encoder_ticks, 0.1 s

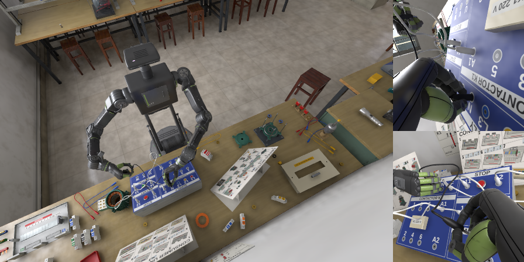R joints -4 53 15 103 108 -61 13, 432 -305 974, -1 86 -50, 100 4 4, 0, tips 18 36 106, 19 56 107, 6 45 63, -10 43 56, -22 42 51. L joints 62 6 -58 65 82 -49 -109, 610 -132 947, 72 -41 -55, 56 82 12, 0, tips 14 -39 123, 21 -58 127, 4 -50 125, -13 -47 122, -28 -49 110. Torso joints 413. Base. Camera 942 -68 2018, -48 18 -86, 43 90 -4
2006,2654,2219,3222,3274,1353,2199,0,18,36,106,19,56,107,6,45,63,-10,43,56,-22,42,51,2758,2111,1390,2785,2986,1489,810,0,14,-39,123,21,-58,127,4,-50,125,-13,-47,122,-28,-49,110,413,0,0,2048

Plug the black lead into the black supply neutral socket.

2010,2655,2216,3220,3274,1352,2200,0,19,46,101,21,47,102,6,44,64,-10,43,56,-21,42,51,2753,2105,1389,2765,2986,1493,794,0,17,-58,116,20,-41,120,5,-46,123,-13,-47,122,-28,-49,110,413,0,0,2048
